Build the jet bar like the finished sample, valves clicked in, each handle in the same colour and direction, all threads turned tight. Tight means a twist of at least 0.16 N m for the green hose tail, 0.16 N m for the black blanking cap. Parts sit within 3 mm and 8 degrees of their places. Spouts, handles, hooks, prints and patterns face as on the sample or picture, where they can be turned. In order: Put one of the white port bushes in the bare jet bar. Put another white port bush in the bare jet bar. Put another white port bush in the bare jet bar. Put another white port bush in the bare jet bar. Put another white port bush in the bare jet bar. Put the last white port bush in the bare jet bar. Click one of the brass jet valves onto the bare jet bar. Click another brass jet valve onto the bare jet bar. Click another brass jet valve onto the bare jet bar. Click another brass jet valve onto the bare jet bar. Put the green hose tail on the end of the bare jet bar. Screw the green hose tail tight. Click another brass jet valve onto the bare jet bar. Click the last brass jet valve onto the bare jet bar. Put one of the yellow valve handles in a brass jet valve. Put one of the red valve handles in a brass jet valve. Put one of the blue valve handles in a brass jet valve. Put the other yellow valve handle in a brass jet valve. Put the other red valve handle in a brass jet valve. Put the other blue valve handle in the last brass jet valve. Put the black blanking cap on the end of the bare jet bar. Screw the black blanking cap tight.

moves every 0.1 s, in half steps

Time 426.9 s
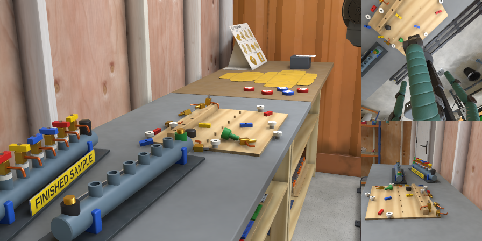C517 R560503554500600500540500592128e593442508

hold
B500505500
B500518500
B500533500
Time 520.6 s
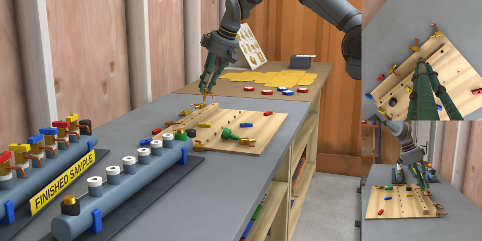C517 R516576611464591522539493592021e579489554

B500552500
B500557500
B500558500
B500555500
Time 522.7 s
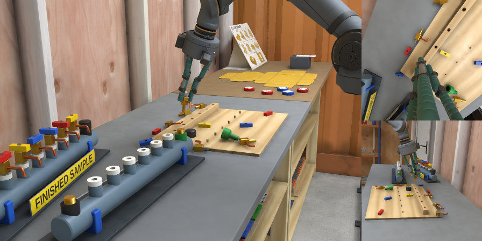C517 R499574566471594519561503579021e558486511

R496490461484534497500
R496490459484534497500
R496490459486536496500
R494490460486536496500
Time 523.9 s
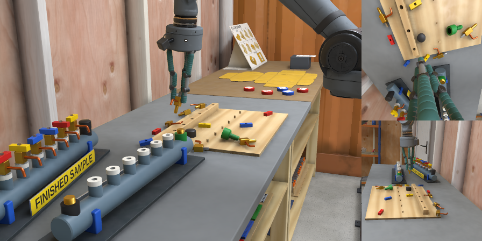C517 R496569540492599507600507506021e546483497

R496494459492536494500
R496496459493536492500
R496496459493536492500
R494496460495536491500
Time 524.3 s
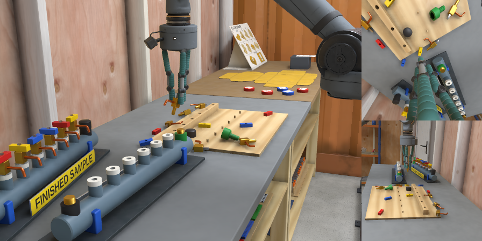C517 R495568531499600503597502478021e542483493

R496496459495534491500
R495498458495536491500
R496498459497536490500
R496498459497536490500
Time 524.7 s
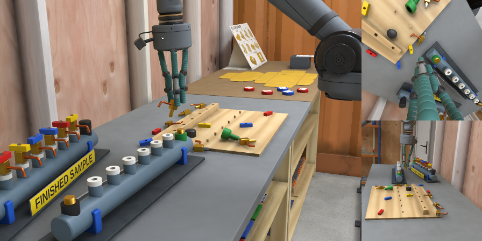C517 R494567522506600500588494452021e538484489

R496498459496536489500
R496496459496536489500
R496496459499536490500
R496498459501536489500
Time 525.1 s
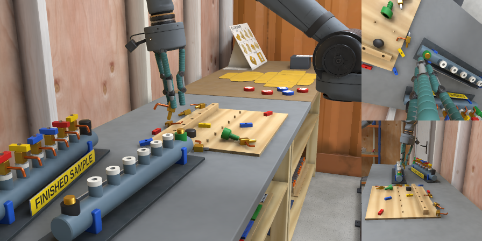C517 R493566513513599495570487430021e533486486

R496498459500534487500
R494498460500534487500
R496498459500536487500
R496498459502536487500
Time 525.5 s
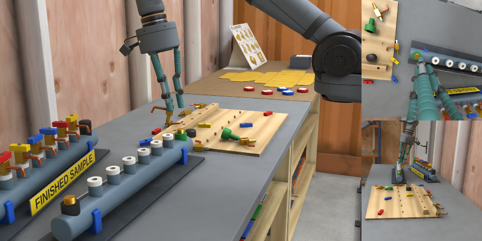C517 R492566504521597491547482413021e529488482

R496498459502534487500
R496500459502534487500
R496502461504534486500
R497504463504532486500
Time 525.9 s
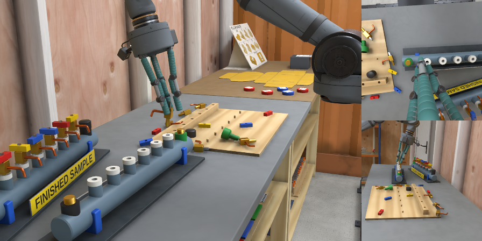C517 R491566495527595487520481404021e524492479

R497506470503526489500
R498506480502518493500
R499502490501508497500
hold
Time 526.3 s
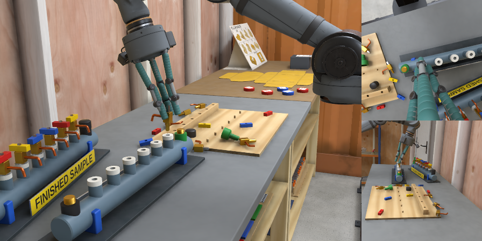C517 R491567490531594485505483402021e521494477

R500500500500500500500
hold
hold
hold
hold
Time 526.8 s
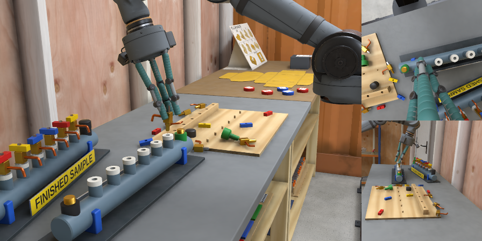C517 R491567490531594485505483402021e521494477

hold
R501500502
hold
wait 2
R500504500
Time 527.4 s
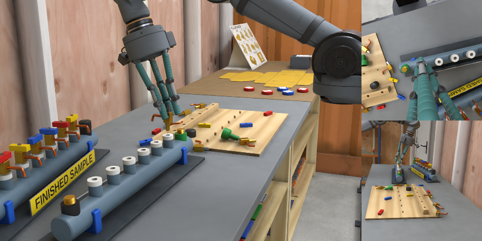C517 R491567490531594485505483402021e521494477

R498510501499500498500
R498516501
R498518501
R500516500
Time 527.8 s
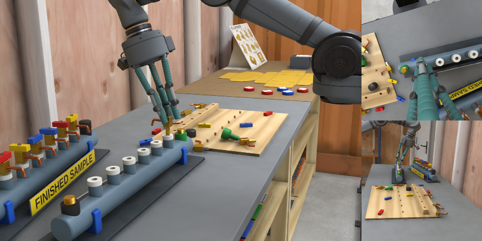C517 R490570490532593485505482402021e520496478

R500514500
hold
hold
R500500500
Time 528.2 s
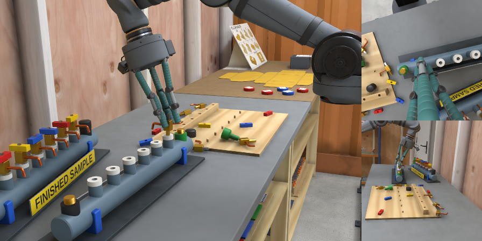C517 R491572490532593485505482402021e520496477

hold
hold
R498512501
R498522501
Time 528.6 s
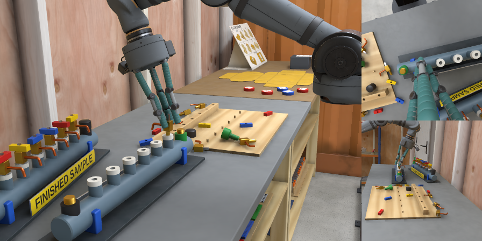C517 R491573490532594485505482402021e520496477

R500524500
R501520502
R501526502
R501532502
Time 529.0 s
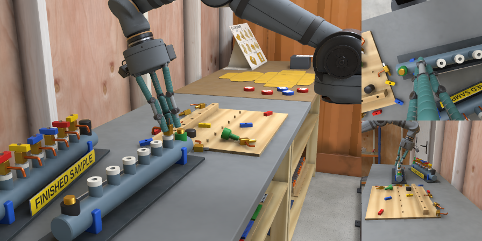C517 R490575490531594485505483402021e520497477

R500532500
hold
hold
R501520502
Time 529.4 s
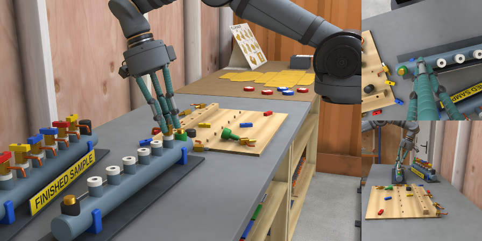C517 R490575490531594485505483402021e520497477

R501510502
R503502501
R503496501
R502494499
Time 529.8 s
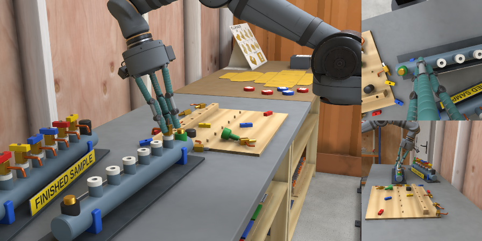C517 R490575490532594485505482402021e520497477

hold
hold
R503494501499500498512
hold
hold
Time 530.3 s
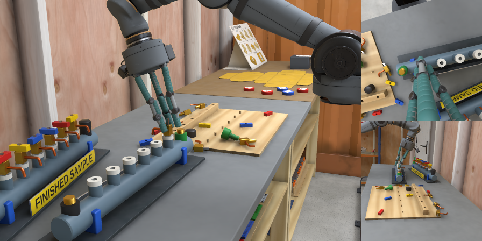C517 R491574491532593485505482402028e520497478

hold
hold
hold
hold
hold
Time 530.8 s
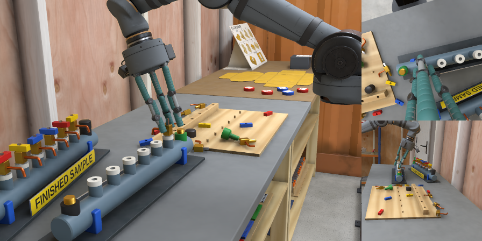C517 R491574491532593485505482402033e520497478

R492480502501500502500
R484458509499500504500
R479446521493500513500
R477448534489500520500
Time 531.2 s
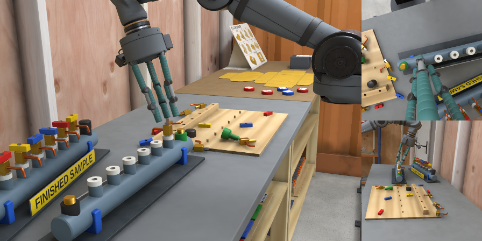C517 R487567493528595483506481402033e520498480

R478466544486500528500
R477490547485500532500
R476514549485500534500
R475534548485500534500
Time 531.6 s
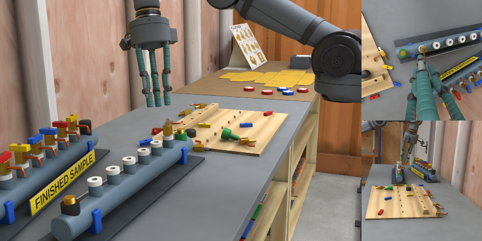C517 R483564502507596473512473405033e526497490

R475548548485502534500
R476554545486502536500
R479558540487500538500
R484558534488502535500
